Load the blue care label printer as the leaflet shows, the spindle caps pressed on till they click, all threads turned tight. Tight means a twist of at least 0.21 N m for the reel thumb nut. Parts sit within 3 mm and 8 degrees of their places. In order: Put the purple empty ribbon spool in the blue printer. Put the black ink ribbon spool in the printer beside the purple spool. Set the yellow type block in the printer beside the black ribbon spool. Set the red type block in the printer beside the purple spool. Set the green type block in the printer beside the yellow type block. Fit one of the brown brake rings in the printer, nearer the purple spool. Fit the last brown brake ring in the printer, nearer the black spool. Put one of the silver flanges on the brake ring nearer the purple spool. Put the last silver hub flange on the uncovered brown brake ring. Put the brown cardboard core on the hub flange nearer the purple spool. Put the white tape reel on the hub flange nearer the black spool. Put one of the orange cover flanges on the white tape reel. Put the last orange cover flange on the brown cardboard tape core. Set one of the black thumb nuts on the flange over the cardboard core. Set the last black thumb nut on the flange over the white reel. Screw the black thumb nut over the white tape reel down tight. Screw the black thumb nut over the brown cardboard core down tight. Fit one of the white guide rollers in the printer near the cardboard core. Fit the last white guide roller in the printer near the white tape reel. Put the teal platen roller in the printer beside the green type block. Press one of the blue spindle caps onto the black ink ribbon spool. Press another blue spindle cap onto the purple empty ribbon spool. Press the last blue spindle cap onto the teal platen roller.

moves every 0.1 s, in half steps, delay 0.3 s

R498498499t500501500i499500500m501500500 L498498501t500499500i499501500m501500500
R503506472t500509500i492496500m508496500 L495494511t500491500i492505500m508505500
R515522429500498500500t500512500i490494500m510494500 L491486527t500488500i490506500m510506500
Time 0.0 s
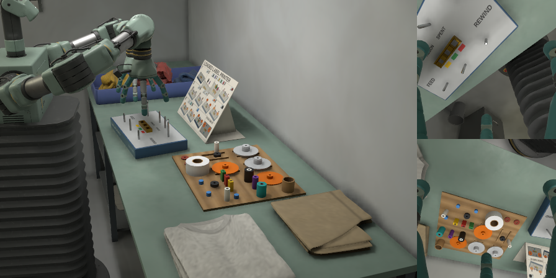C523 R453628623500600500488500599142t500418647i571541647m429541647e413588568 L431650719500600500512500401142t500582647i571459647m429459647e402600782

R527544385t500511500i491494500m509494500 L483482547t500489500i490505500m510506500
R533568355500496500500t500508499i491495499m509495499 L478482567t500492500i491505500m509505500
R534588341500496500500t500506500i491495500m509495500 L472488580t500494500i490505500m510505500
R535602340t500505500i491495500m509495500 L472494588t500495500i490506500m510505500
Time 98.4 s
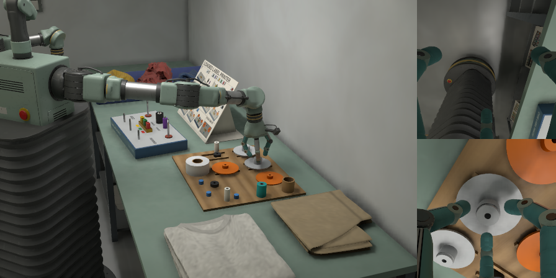C523 R553701679512599503412512455051t500469647i529517646m470517646e486628642 L325674818500600500563500578120t500568647i559466646m441466647e268618776

R496502499t500505500i496498500m504498500
Rt500505500i496498500m504498500
Rt500501500i496497500m504498500
Ri496497500m504498500
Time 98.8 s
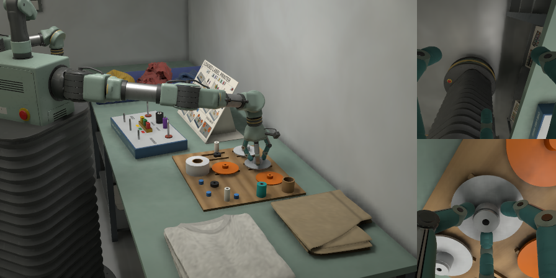C523 R553705678512599502411511455038t500475647i524514646m475514646e486630644 L325674818500600500563500578120t500568647i559466646m441466647e268618776

Ri501500500m504498500
Rt500503499i498498499m502499499
Rt500508497i492495496m507496496
Rt500512495i486492494m512493494
R496494499
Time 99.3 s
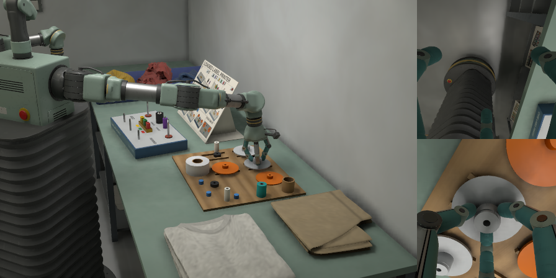C523 R553705678512599502411511455032t500477647i522512647m480512647e486630644 L325674818500600500563500578120t500568647i559466646m441466647e268618776

R496486499
R496470499i488493495
R496440499
R491414502
R465404515
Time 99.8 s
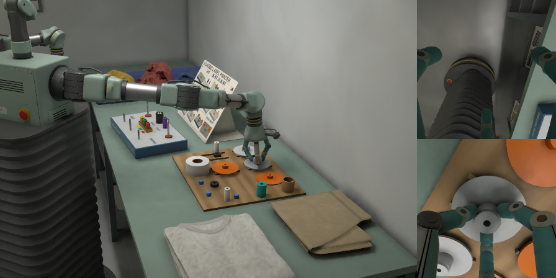C523 R553705678512599502411511455029t500479646i520512646m480511646e486630644 L325674818500600500563500578120t500568647i559466646m441466647e268618776

R433412532t500511496i486492494m513493494e497456448
R395424553t500512495i484491492m515492493
R364432567t500513494i483490491m517491492
R342440578
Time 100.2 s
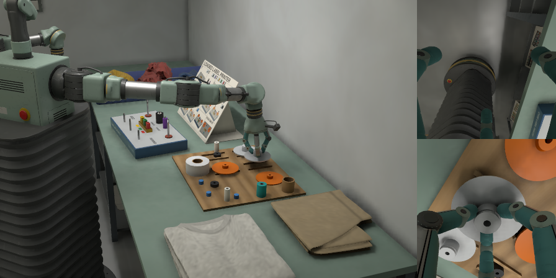C523 R552695679512599502411512455029t500479646i520512646m480511646e486625640 L325674818500600500563500578120t500568647i559466646m441466647e268618776

R333442584
R328446586
R327448588
R325452590
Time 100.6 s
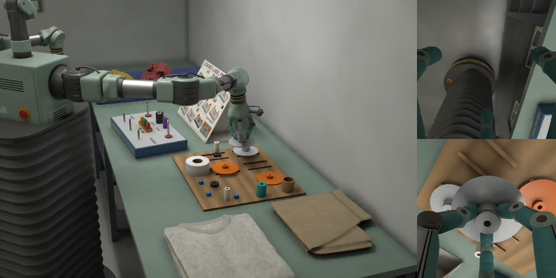C523 R538686687512599502412512455028t500480646i520512646m481512646e485620630 L325674818500600500563500578120t500568647i559466646m441466647e268618776

R325454590e507478568
R325458590
R325460590
R330470585
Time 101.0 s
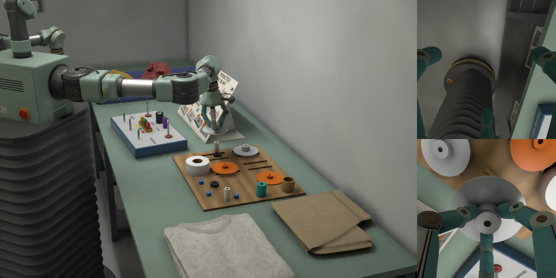C523 R512678700513599502412512455028t500480646i520512646m481512646e485619631 L325674818500600500563500578120t500568647i559466646m441466647e268618776

R340488579
R365506565
R395516551
R431516533
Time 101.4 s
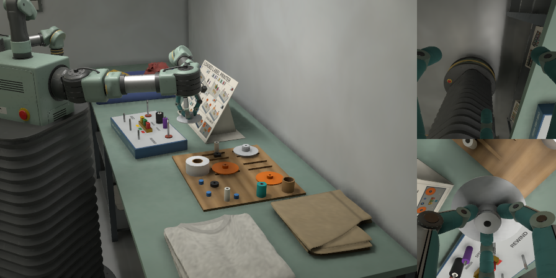C523 R482671716513599502412512455028t500480646i520512646m481512646e486615644 L325674818500600500563500578120t500568647i559466646m441466647e268618776

hold
hold
hold
hold
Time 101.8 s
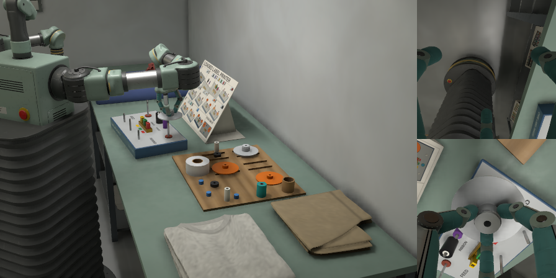C523 R464673725512599502412512455028t500480646i520512646m481512646e485615659 L325674819500600500563500578120t500568647i559466646m441466647e268618776

hold
hold
hold
hold
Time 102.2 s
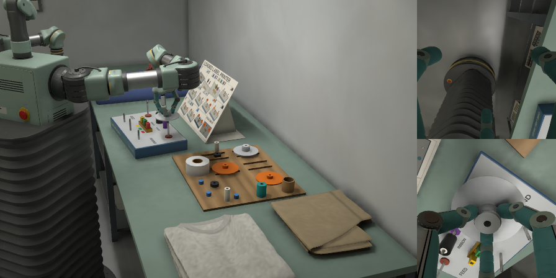C523 R462674726512599502411511455028t500480646i520512646m481512646e485616661 L325674818500600500563500578120t500568647i559466646m441466647e268618776

hold
R501496496i483489491m517492492
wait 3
R498498499
R500504500499500502500
R502510501498500506500
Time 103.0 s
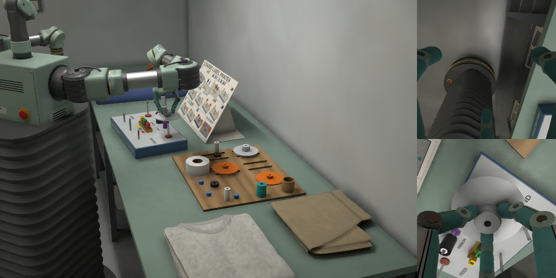C523 R462674726512599502412511455028t500480646i520512646m481512646e485616660 L325674818500600500563500578120t500568647i559466646m441466647e268618776

R502514501
R501516498
R499516498
R499514498
R499508498
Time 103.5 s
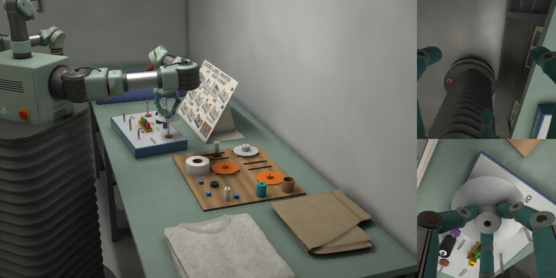C523 R463676726510600501411509455028t500480646i520512646m481512646e485617660 L325674818500600500563500578120t500568647i559466646m441466647e268618776

Rt499512495i482490491
hold
hold
hold
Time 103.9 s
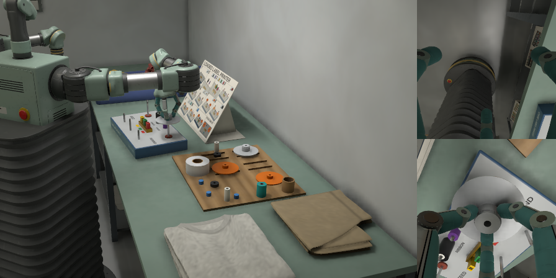C523 R463678726509600501411509455028t500480646i520512646m481512646e485618660 L325674818500600500563500578120t500568647i559466646m441466647e268618776

R499514498
R499530498
R499544498
R498548499
R498550499
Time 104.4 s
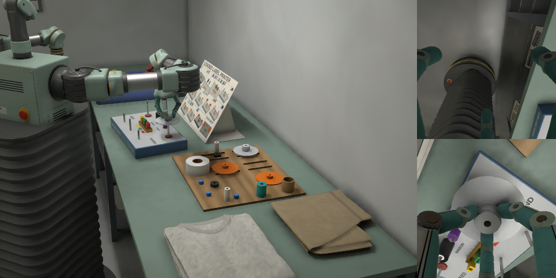C523 R463679726509600501411509455028t500480646i520512646m481512646e485618660 L325674818500600500563500578120t500568647i559466646m441466647e268618776

R498550499500500500500
R499550498
R499548498e497520512
R499536498e497514510
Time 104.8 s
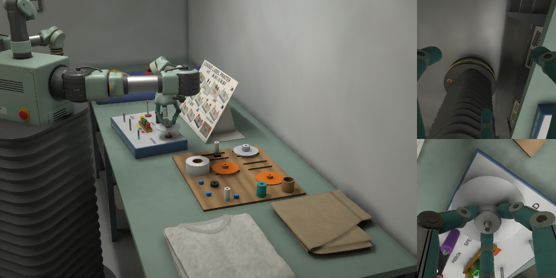C523 R463686726509600501411509455028t500480646i520512646m481512646e485622660 L325674818500600500563500578120t500568647i559466646m441466647e268618776

R499524498e497510510
Re498506508
hold
hold
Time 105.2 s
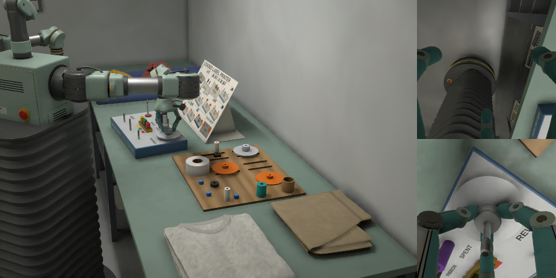C523 R463695726509600501411508455028t500480646i520512646m481512646e485625661 L325674818500600500563500578120t500568647i559466646m441466647e268618776

hold
R499498498t500506498i490495496m509496497
Rt500499500i499500500m501500500
R499490498t500499500i501501500m499501500
R499476498t500497500i502501500m498501500
R498446499t500497500i503502500m497502500
R500418500t500491500i507504500m493504500
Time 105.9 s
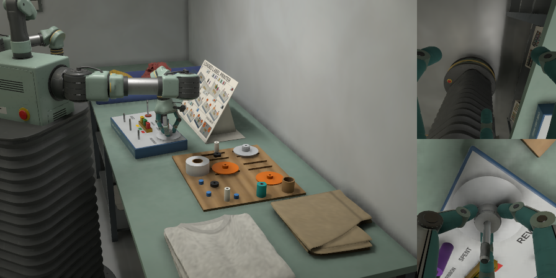C523 R463696726509600501411509455031t500478646i520513647m480512646e485626661 L325674818500600500563500578120t500568647i559466646m441466647e268618776

R498396499t500484500i513507500m487507500
R505390495i511505500
R543404487
R591424477t500497500m497501500
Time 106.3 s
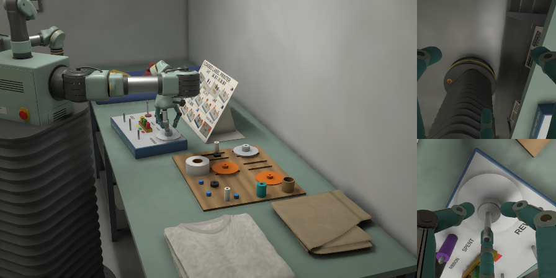C523 R463690726509600501411509455039t500474646i524515647m476515646e485623661 L325674818500600500563500578120t500568647i559466646m441466647e268618776

R639450467501500498500
R668468460
R684480456
R689488453502500499500
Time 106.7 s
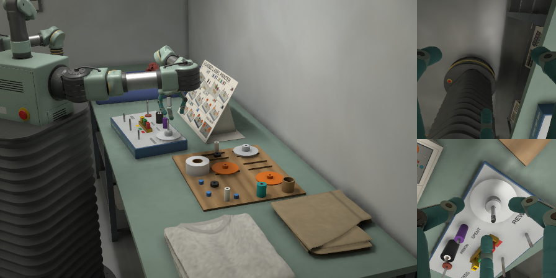C523 R467675725509600501411509455063t500461646i534520647m466520646e485616657 L324674819500600500563500578120t500568647i559466646m441466647e268618776

R690496454503500497500
R688508455
R677540458
R664574461503498497500
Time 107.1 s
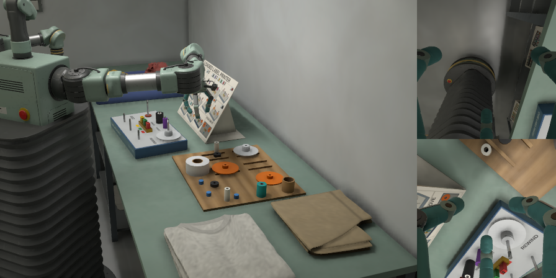C523 R494671719509600502411509455064t500460646i535520647m465520646e486615647 L325674818500600500563500578120t500568647i559466646m441466647e268618776

R646598465
R629604468503500495500
R602592474503500495500
R574574480
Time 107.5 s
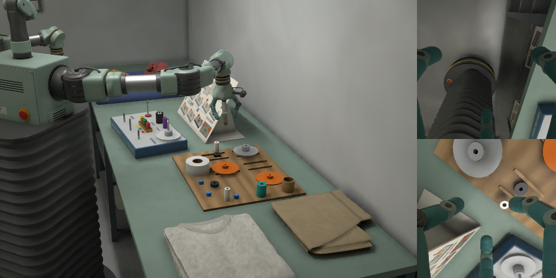C523 R526677712509600503411510455064t500460646i535520647m465520646e486617647 L325674818500600500563500578120t500568647i559466646m441466647e268618776

R542548489
hold
hold
hold
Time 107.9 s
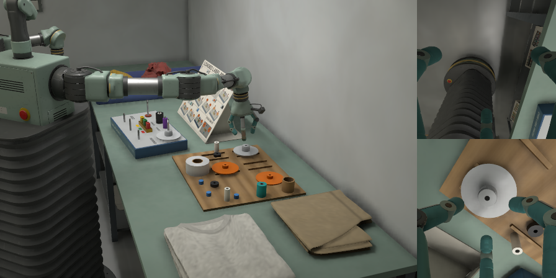C523 R542692708510599504412511455064t500460646i535520647m465520646e486624655 L325674818500600500563500578120t500568647i559466646m441466647e268618776

hold
hold
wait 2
R494496500
hold
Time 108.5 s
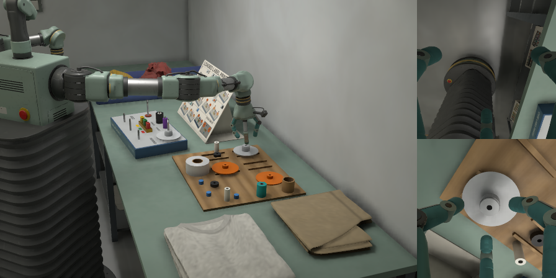C523 R544694708511599505412512455064t500460646i535520647m465520646e485626657 L325674818500600500563500578120t500568647i559466646m441466647e268618776

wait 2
R496510499t500504500i496498500m503498500
R497526497t500505500m504498500
R495542497499500502500i495498500m504498500
R495546497t500505500i496497500m504498500
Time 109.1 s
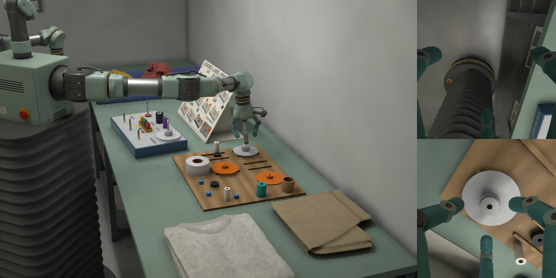C523 R543694708511599505412512455064t500460646i535520647m465520646e485626657 L325674818500600500563500578120t500568647i559466646m441466647e268618776

R496542499t500505500i496497500m504498500
R496534499t500505500i496497500m504498500
R496524499t500505500i495498500m504498500
R497516497500500500500t500504500i495498500m504498500
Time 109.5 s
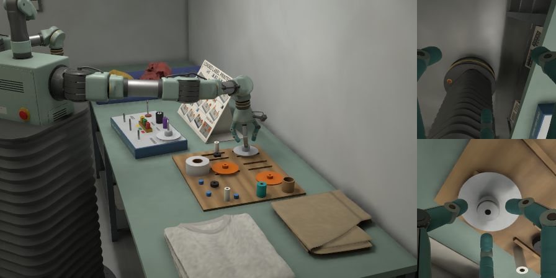C523 R543699708511599504412512455054t500466646i530517647m470518646e485629659 L325674818500600500563500578120t500568647i559466646m441466647e268618776

Rt500504500i495498500m504498500
Rt500504500i496497500m504497500
Rt500504500i496497500m504497500
Rt500504500i496497500m504498500
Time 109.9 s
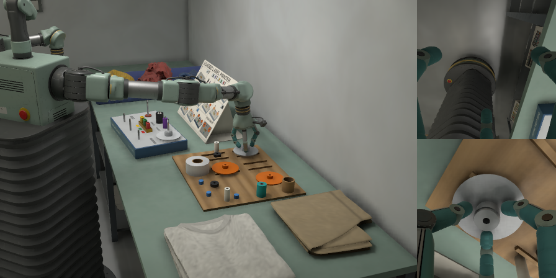C523 R543705708510599504412511455042t500472646i525514647m474515646e484631660 L325674818500600500563500578120t500568647i559466646m441466647e268618776

Rt500504500i498499500m504498500
Rt500499500i500500499m504498500
Rt500503499i496498498m502498499
Rt500508497i489493495m509495496
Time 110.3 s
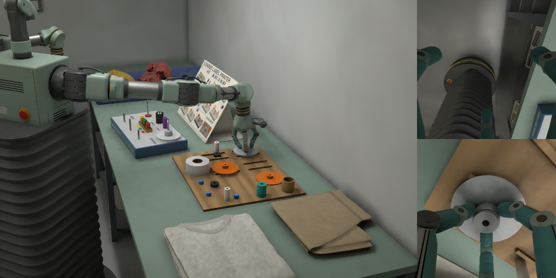C523 R543705708510599504412511455032t500476647i521512647m479512646e484632660 L325674818500600500563500578120t500568647i559466646m441466647e268618776

Rt500512495i485491493m512493494
R496494499i486492494
R494486498t500510496
R494472498
R496440499
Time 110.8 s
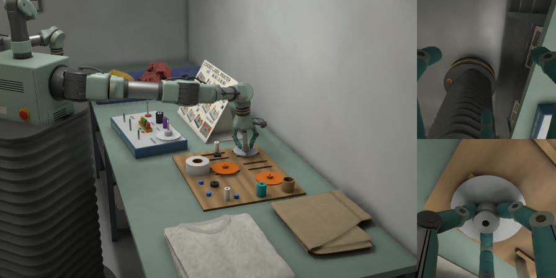C523 R543705708510599504412511455029t500478646i520511646m481511646e484632660 L325674818500600500563500578120t500568647i559466646m441466647e268618776

R494410498
R481386507
R466372518500498500500t500511495i486490493m513493493e504434486 Le508502500
R448358534t500512495i484489492m515492493
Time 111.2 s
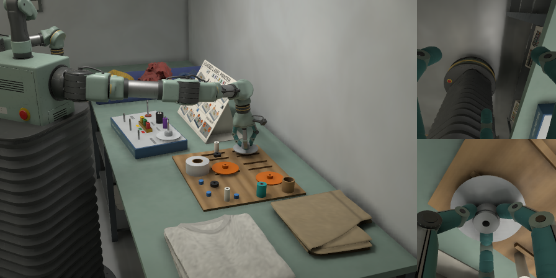C523 R543701708510599504412511454029t500478646i519511646m481511646e485630659 L325674818500600500563500578120t500568647i559466646m441466647e268618776

R437344541t500514494i483489491m517491491
R427334549500498500500
R423330550500496500500
R420332553
